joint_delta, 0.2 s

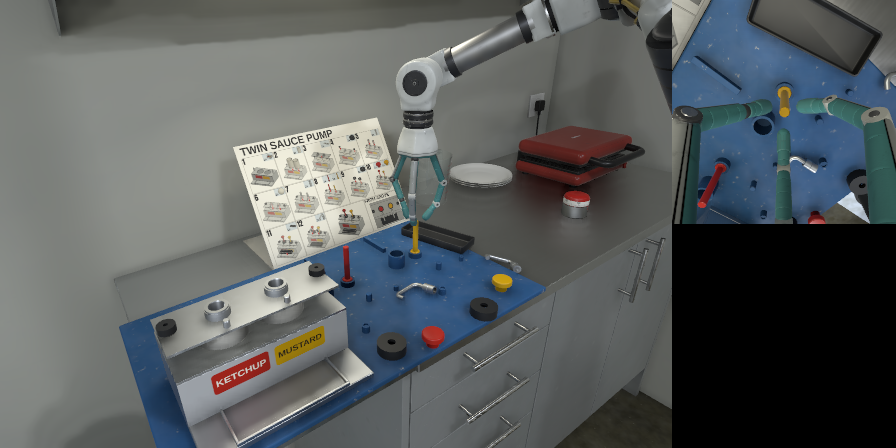R joints 58 116 -85 95 -78 64 24, 213 -670 113, 0 0 -100, -67 75 0, 31, tips 0 -21 200, 19 11 199, -19 11 199. Torso joints 498. Base. Camera 381 203 525, 1 -90 -43, -100 2 -6

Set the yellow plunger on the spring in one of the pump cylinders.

R497492485496499482501501t500499500i500500500m500500500
